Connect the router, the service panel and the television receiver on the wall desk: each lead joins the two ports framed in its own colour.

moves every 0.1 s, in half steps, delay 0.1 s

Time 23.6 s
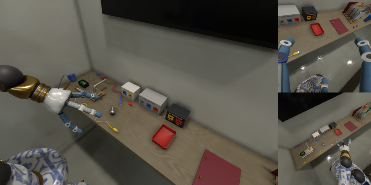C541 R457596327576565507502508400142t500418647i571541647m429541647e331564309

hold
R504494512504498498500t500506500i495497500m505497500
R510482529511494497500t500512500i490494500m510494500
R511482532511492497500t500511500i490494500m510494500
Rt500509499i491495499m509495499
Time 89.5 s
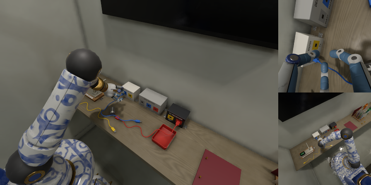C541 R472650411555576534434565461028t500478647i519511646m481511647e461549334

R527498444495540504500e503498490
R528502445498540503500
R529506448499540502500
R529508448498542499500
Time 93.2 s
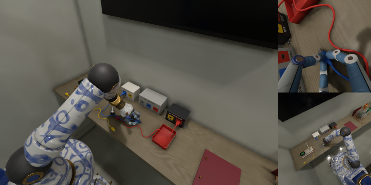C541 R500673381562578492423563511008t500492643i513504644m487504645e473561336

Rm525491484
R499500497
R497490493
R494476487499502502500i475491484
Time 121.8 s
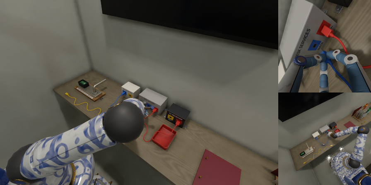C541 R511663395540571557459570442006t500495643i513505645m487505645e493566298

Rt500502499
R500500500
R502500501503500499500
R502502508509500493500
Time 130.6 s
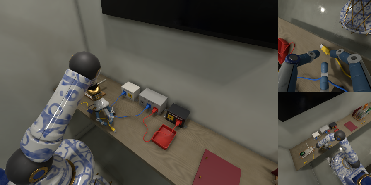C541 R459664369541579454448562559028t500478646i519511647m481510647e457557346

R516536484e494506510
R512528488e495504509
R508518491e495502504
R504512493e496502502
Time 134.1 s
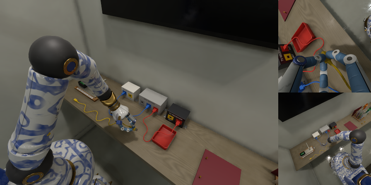C541 R496652353556581483422558524006t500494643i513504645m487504645e453537319

R591480480501464498500i471492481m527493482
R585488490501462498500
R572496504500460496500t500506497m528493481e520502475
R563500512501460494500i472493481
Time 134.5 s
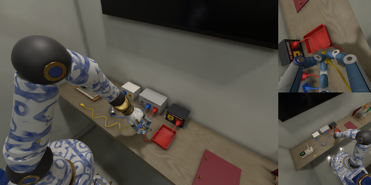C541 R514648350558581498419559503006t500495643i513504645m487505645e453533310

R554504516502462492500
R545506518503462490500i471493481
R540510519503462490500t500505498
R537510520504462489500
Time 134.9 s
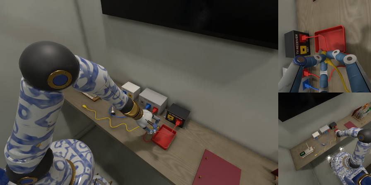C541 R525649354561578515425563481006t500495643i513504645m487505645e458535306

R538512523506462490500t500504498
R537512524508462491500
R536516529508462491500
R538518530507462492500i471493480m529493480
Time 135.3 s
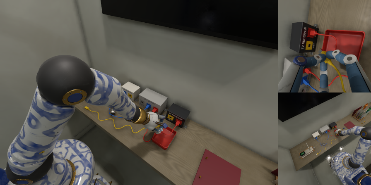C541 R533652358559573533437568463006t500494643i513504645m487505645e467539301

R542524535508460495500t500503498
R543530537507462497500
R542534539504466498500t500503499
R536536538503472499500i470494480m529494480
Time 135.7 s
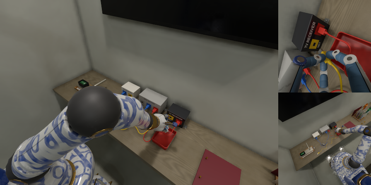C541 R541657365550571550451571449006t500494643i513504645m487505645e481549291

R529532534502478501500t500502499
R521526527502484501500
R511514516500492500500m530494480
Rt500502500
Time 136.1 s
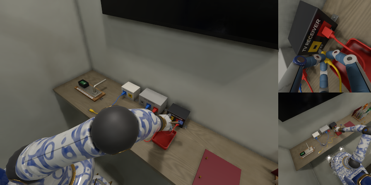C541 R546663371542571557458571442006t500494643i513504645m487505645e490560288

Rt500501500
R500500500
Ri470494479m530494479
hold
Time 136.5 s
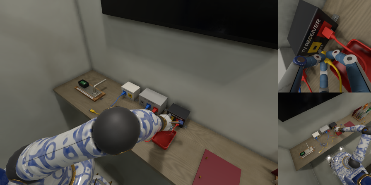C541 R546664372542571557459570442006t500494643i513504645m487505645e490561288

R499500509505500496500
R500502516511502490500
R503502518510502492500
R505500515i469494479
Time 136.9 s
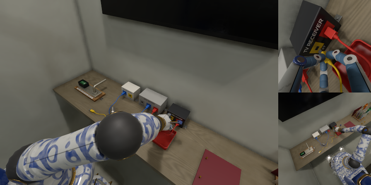C541 R546664374545567559461575446006t500494643i513504645m487505645e492563287

R505498510503500499500
R505500508
R506500506
R505500508
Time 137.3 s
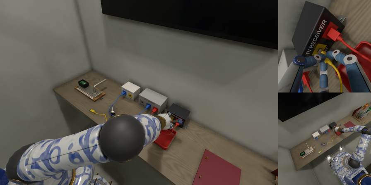C541 R548664376545565561461576447006t500494643i513504645m487505645e493565287

R505500508
R505500510
R507502511
R509502512
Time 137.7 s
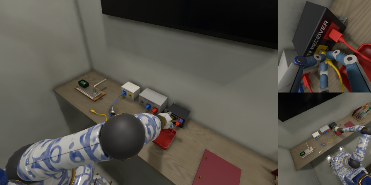C541 R548664377546565560461576447006t500494643i512505645m487505645e494566288

R509502512
R510504515
R508506514
R509510512t500511493i476487484m524487485
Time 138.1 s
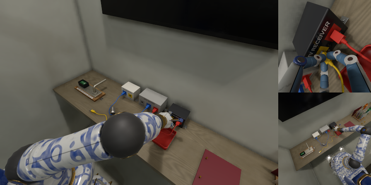C541 R549664378545565560461576447006t500495643i512507645m487507645e494566289

R509512512
hold
R508504514
R508496514
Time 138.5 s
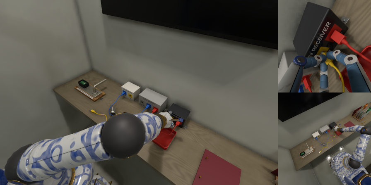C541 R549664378546565561462576447005t500496641i512506645m487506645e494566290

R508496514
hold
R507508511t500506496i475487483m524489484
R507516511
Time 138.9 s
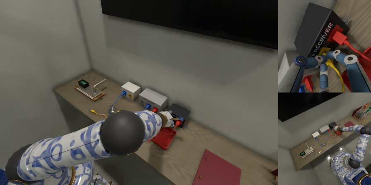C541 R550663379545566560461576447004t500499640i513506645m487505645e494565290

R507518511t500507496i476488484
R507514511t500507496
R509508512
R509500512
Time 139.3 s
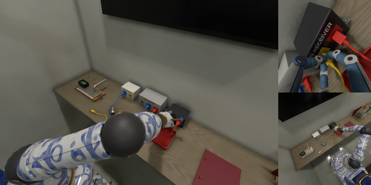C541 R550664379546565561462576447004t500498640i513505645m487505644e494566290

R509496512
R509498512
R505504510m524489485
R505508510
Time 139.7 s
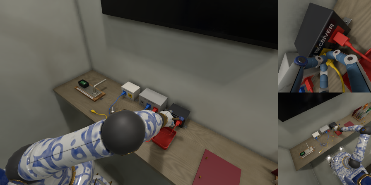C541 R550663380545566560461576447003t500499640i513505645m487505644e494566291

R501508503
R496506495
R495504492t500508495
Rt500509494
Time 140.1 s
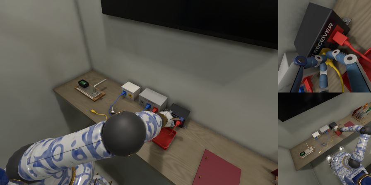C541 R550663379546565561462576447004t500497641i513504645m487504645e494566290

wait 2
R497502501t500506496i485495492m515495492
R498500503t500501499i497499499m503499499
Rt500499500i501500500m499500500
Rt500498501i501501500m499501500
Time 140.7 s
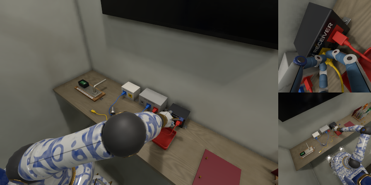C541 R550664379546565561462576447005t500496641i514504645m486503645e494566290

Rt500498500i501501499m498501499
Rt500497500i501501499
Rt500489502i504504500m496504501
Rt500487504i504507501m497505502
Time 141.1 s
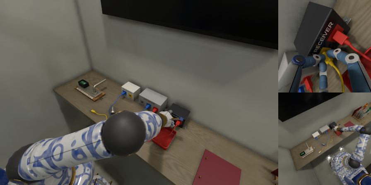C541 R549664379545565561462576447014t500491642i517505645m484505645e494566290

Rt500489504
R494490494496500502500t500492504i500503501m499503501
R487478490492498505500t500491504
R474462482490494508500t500491503
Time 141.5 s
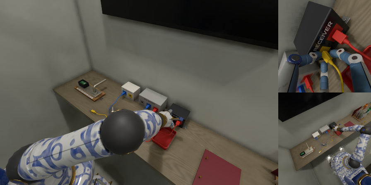C541 R549663378545567559461574446024t500482645i520511646m482509646e493565290

R463450473487490511500t500495501m499501500
R445442472488482509500t500500499
R427442477491472507500t500502499
R420454489495464504500
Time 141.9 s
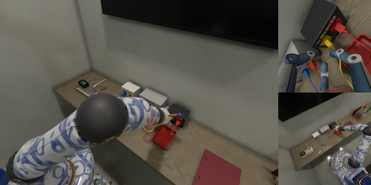C541 R539653373535574558462568437029t500477647i519511647m481510646e484553290

R419468503496460502500
R422482514497460501500
R423488519499458502500
R425494525499458502500
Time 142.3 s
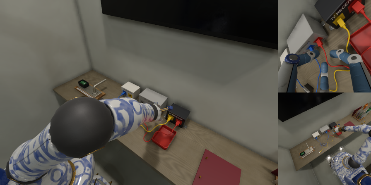C541 R522647374518576563480565427028t500478646i519511647m481511646e479548281

R425500527500458500500
R424504529500460500500e521522489
R424506529500460500500e524524496
R420510532499460502500e523522509
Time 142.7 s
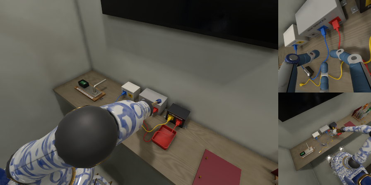C541 R506647380499576565502565424028t500478646i519511647m481511646e481550279

R417512534499460502500e521520520
R415514533500462500500
R412514531500462500500
R408514529500462500500
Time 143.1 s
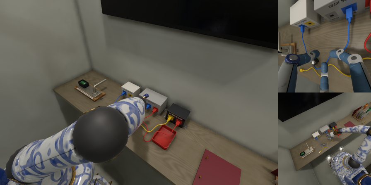C541 R487650386481577561523564427028t500478646i519511647m481511646e485554282

R407516526499462502500
R405516522497462501500
R406516521498462499500
R405518518498460499500
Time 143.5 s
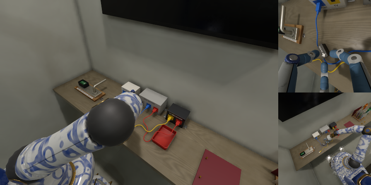C541 R465654391464578551545563437028t500478646i519511647m481511646e488557293

R407518514500462500500e512524549
R406518513500462500500e510524550
R403518510500462500500e504520556
R410516509498464499500e498516557
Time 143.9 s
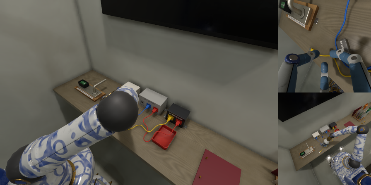C541 R448657394453578541559563449028t500478646i519511647m481511646e489560301

R424514506498470499500
R440510503500478500500
R454508503500482500500
R473504502
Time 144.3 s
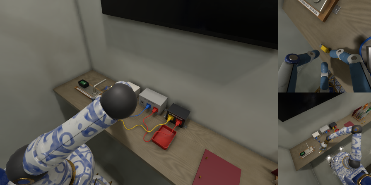C541 R433660394446579530569562462028t500478646i519511647m481511646e489563312

R490502501500496500500
hold
hold
R495516504500496500500
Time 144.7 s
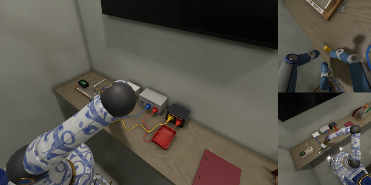C541 R430661394445579528570562464028t500478646i519511647m481511646e488564315

R489532507500492500500
R482544510
R480544509500496500500
R483538509
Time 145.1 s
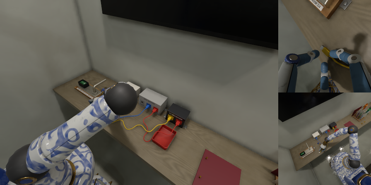C541 R428667396444578526571562467028t500478646i519511647m481511646e489568319

R487528506
R491518504
R493510503
R497504501
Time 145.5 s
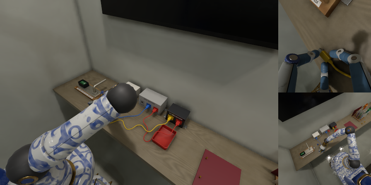C541 R425673397444578526571562467027t500478646i519510646m481510646e489572325

hold
Rt500502501i498500501m502501501
Rt500504501i496499501m504499501
Rt500505500
Rt500506499i495498500m504499500
